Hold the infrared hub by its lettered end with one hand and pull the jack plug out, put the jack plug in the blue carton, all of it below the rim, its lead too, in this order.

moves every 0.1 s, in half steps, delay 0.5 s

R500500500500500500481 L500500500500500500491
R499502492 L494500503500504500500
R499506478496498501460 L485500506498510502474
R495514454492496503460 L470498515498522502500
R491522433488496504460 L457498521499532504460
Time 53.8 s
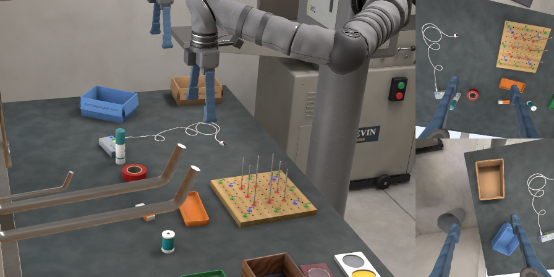C527 R475680767500600500533500405124e504626844 L507681640500600500533500406124e585628614

R490528408487494506460 L445496525497538505468
R487534391485492506460 L440498528497542507481
R487536381483492507460 L438498528497544507500
R487536377481492507460e488554425 L440498530497544509500
R486536375479492507500 L438496530497544509500
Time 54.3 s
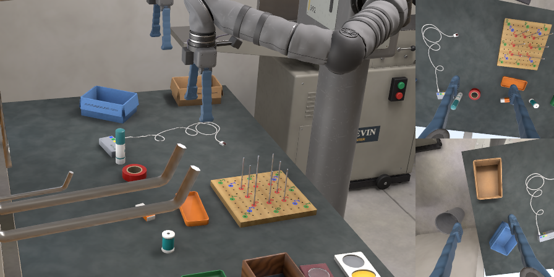C527 R474681762499600497534498406087e503628841 L504680642499600499525500403098e581629616

R486536375479492509460 L438496530497544509500
R484538375479492509482 L438496530497544507500
R485540377479492509500 L438498528497544507500
R485546381481492509500 L438496530497544509500
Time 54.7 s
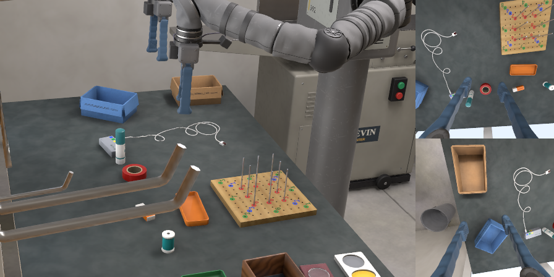C527 R472687744497599489538491408079e500635828 L493680646496600499500499400066e573631622

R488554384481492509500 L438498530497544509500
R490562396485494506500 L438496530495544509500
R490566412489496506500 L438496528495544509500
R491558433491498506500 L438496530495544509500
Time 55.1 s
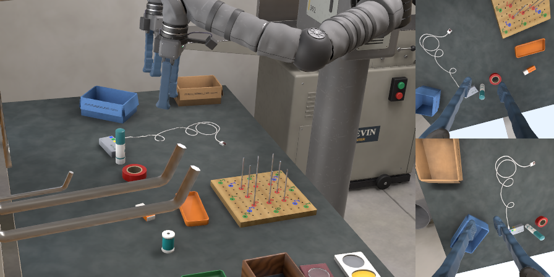C527 R470692725494598479542484411044e499642817 L484679651492600499477497403066e567633627

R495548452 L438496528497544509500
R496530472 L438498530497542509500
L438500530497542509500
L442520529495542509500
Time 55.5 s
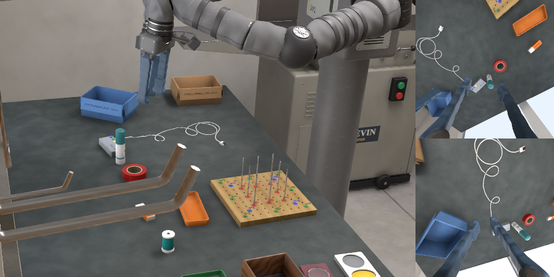C527 R468701705492595469547477415026e501650803 L473679656488599501452495412066e559635636

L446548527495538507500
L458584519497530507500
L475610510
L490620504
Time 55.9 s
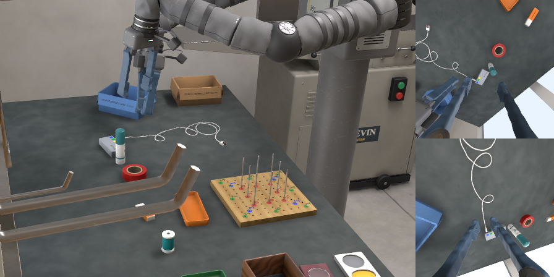C527 R467710695490594466549475416026e504655795 L461678662484599503429491430066e550634648

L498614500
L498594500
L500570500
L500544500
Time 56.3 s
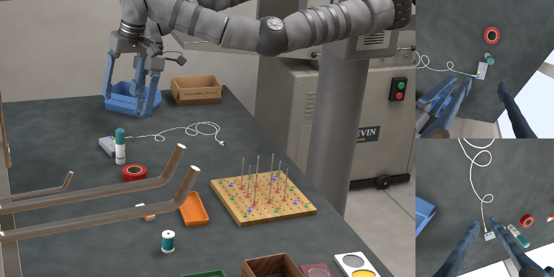C527 R467711695490593466549474416026e504656795 L453687666482598505416487447066e546638656

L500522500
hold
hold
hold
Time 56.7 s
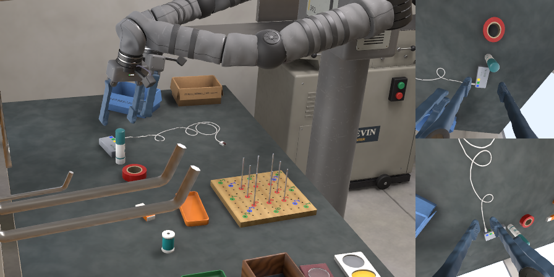C527 R467711695490593465549474416026e504656795 L452706666481598505415487448066e547646658

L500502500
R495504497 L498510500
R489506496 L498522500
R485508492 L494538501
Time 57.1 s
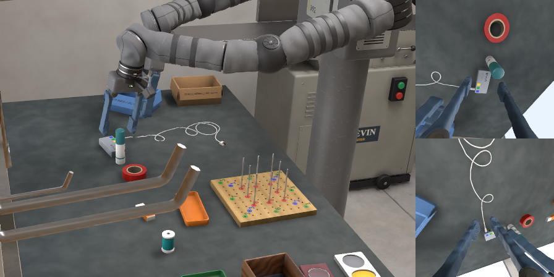C527 R467711695490593465549474416026e504656795 L452710666481598505416486448066e548648659

R483508493 L494550499
R483508493 L494552501
R485506494 L496548501
R491504495 L496538501
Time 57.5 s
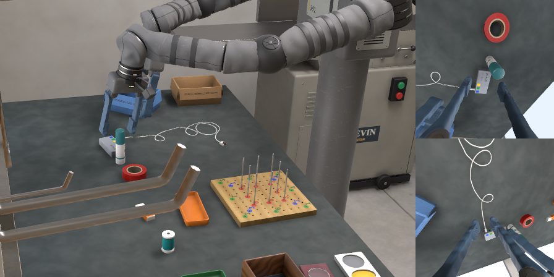C527 R466711695490593465549474416026e504656795 L452711666481598505416486448066e548648659

L498530500
L498518500
R500500500
hold
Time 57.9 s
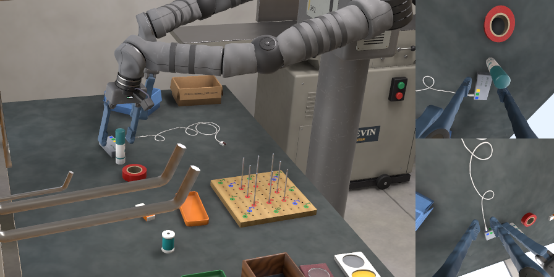C527 R463712693490593466549474416026e505656792 L451720667481598505416487448066e546650663

L500500500500500500464
hold
hold
hold
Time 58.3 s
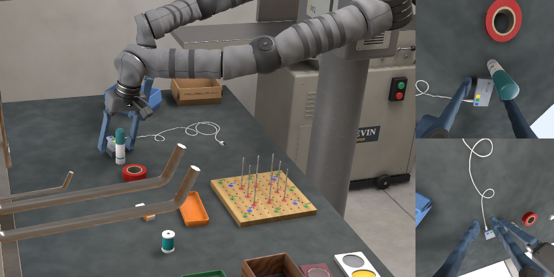C527 R463713693490593465549474416026e505656791 L450724667481598505416486448066e546651665

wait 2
R498502498 L500498500
R493506493 L505488503
R486512488 L509476509
R481518485 L514468512
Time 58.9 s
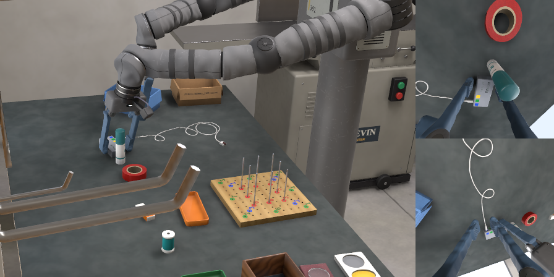C527 R463713693490593465549474416026e505656791 L450724667481598505416486448045e546651666

R481518485 L514468512
R488514490 L509478507
R495506493 L505488503
hold
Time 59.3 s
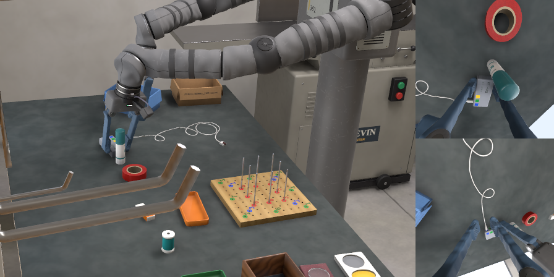C527 R462713693490593465549474416026e505656790 L451723667481598505416486448041e547651664

hold
hold
R493506493500498498500
R486512486
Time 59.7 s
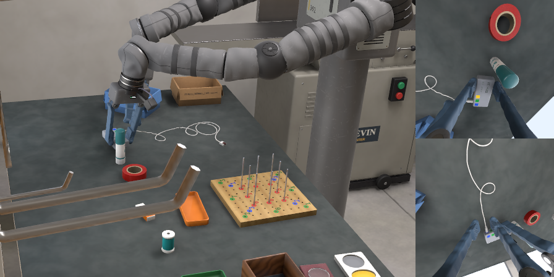C527 R459716690490593466549474416026e506656786 L453718669481598505416486448041e549652660

R479518481501498496500
R479518481
R481516483
R486514488
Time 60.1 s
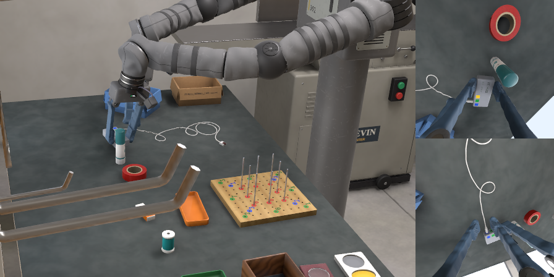C527 R459716690490593465549474417026e506656785 L453718669481598505416486448041e549652660

R493510493
hold
hold
R500500500500500500474
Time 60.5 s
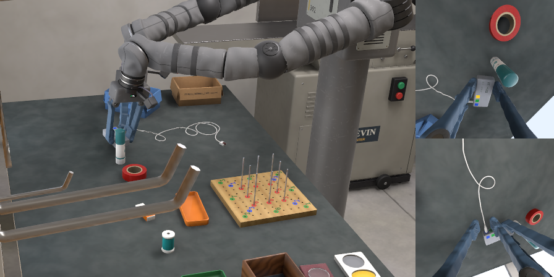C527 R455719687493594466549473417026e508654777 L453718669481598505416486448041e549652660

hold
hold
hold
hold
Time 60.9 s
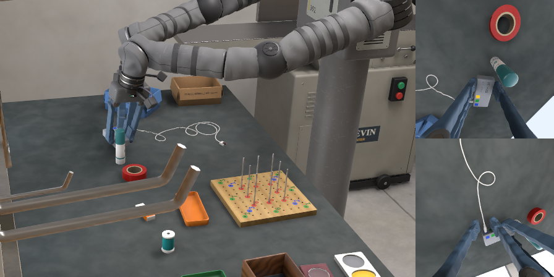C527 R454720686492594466549474417026e509654775 L453718669481598505416486448041e549652660

hold
hold
R504500501
R509500505
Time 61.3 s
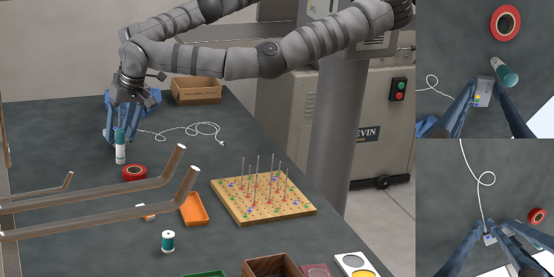C527 R454720686493594466549474417006e509654775 L453718669481598505416486448041e549652660

R513500508
R516500510
R522500511500500498500
R526500512
R527498516 L498500498
R525500514
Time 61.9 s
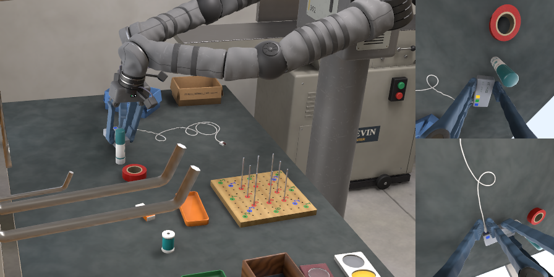C527 R455720686492594466549474417006e509654776 L453718669481598506415487449041e549652660

R516500512
hold
hold
hold
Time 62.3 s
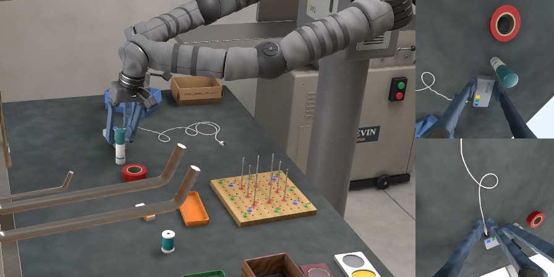C527 R458720688492594466549474417006e508656780 L453718669481598505416486448041e549652660

R504492514500502500500 L497506496
R509482531502504500500 L493514495
R516468560502506498500 L491522493
R523456583504510497500 L489524492
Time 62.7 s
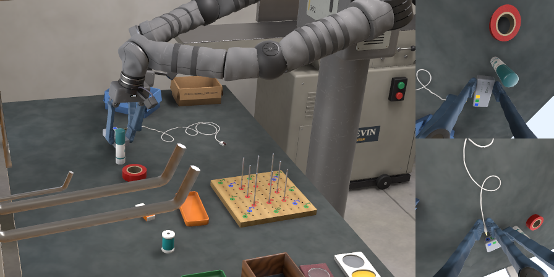C527 R461720690493594466549473417006e507658785 L453718669481598505416486448041e549652660

R528446603503512495500 L491524491
R530442615505514495500 L491520491498500500521
R525442620507518493500
R515444619511524490500
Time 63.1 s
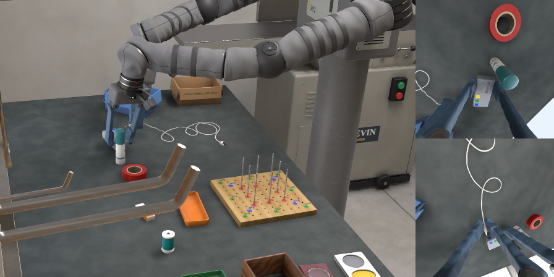C527 R462718694492594466547474416006e506658791 L452720668481598505416487448041e548652662

R496458602512532488500
R477472583514538488500
R462486567514542488500
R454490558516544487500 L500498500
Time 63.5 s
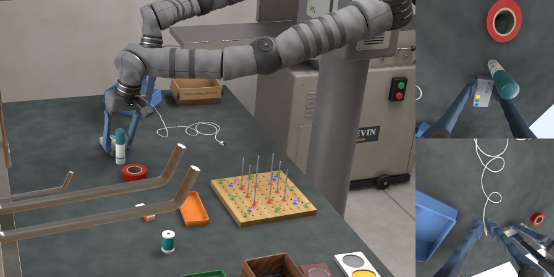C527 R467708713490595469539475411006e503655811 L451724667481598505415487448041e546651666

R454494554514544488500 L500486500
R453492550514544488500 L500466500
R455494552515544490500 L502438498
R453494550515544490500 L502412500
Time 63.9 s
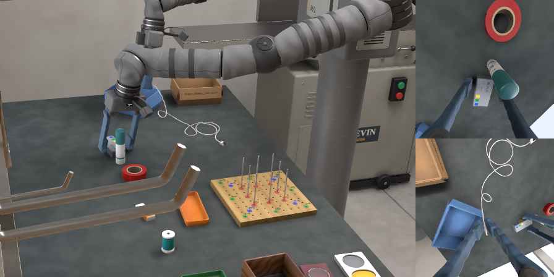C527 R464702728491597478518480404006e501649820 L450724667481598505416486448062e546651666

R455506550515544490500 L504392497
R459522545515542490500 L509382491502498500500e504454461
R471554535513532492500 L523386468502494500500
R483584521509522494500 L541404441502488498500
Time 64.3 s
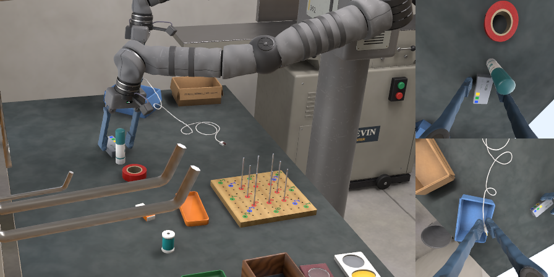C527 R456701738494599488491488401006e500643819 L450719666481598504416486448062e546650664

R493602509506514497500 L558434416500484498500
R498598502502508500500 L565460401500482498500
R498580500 L572478391502480498500
R500558500500502502500 L574486389502478498500
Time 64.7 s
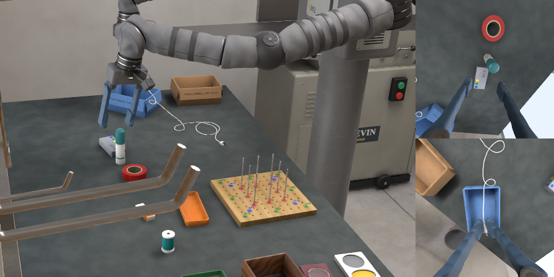C527 R450703745498600496468496405006e499640816 L451702666480598505416486448062e547646659

R500534500 L574488389502478498500
L574486389500478500500
L574484389500478500500
L574486389500478500500
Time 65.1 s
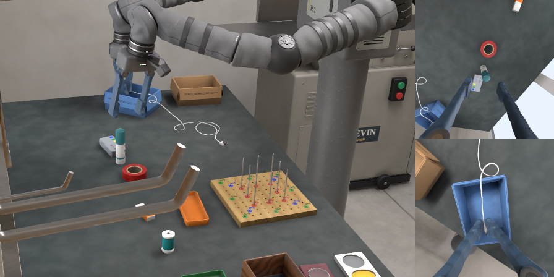C527 R448721747501600500460500408006e500648811 L462690649480598502422485439062e557643641

L572486389502478498500
L570486392502478498500
L565486399500480498500
L559488412500482500500
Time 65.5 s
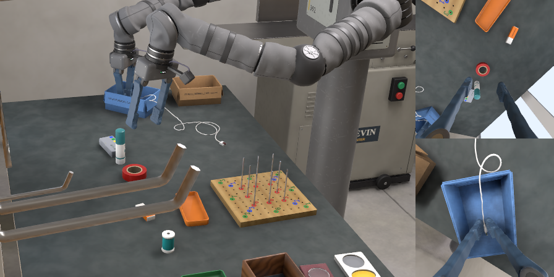C527 R448725747500600500460500409006e501650811 L475688630480598500431485429062e569644628

L546490432500486500500
L533494452500490500500
L518498475
L506500489
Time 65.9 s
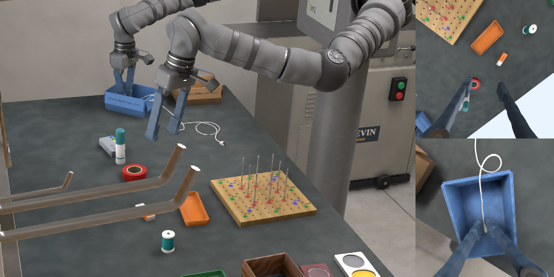C527 R448725747500600500460500409006e501650811 L487685611480598498441486421062e581642619

hold
hold
hold
R500500500500500500514
